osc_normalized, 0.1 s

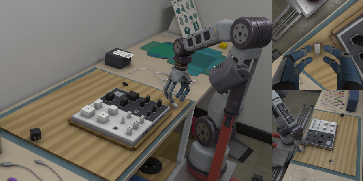R 560 -155 62, 0 0 -100, 59 81 0, 30, tips 19 -23 147, 18 23 146, -18 23 146, -18 -23 146. Base. Camera 108 1214 789, 39 -81 -45, -87 -48 11

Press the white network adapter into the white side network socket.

[0.000, 0.000, 0.000, 0.000, 0.000, 0.000, 0.52, 0.000, 0.000, 0.000, 0.000, 0.000, 0.000, 0.000, 0.000, 0.000, 0.000, 0.000, 0.000, 0.000, 0.000, 0.000]
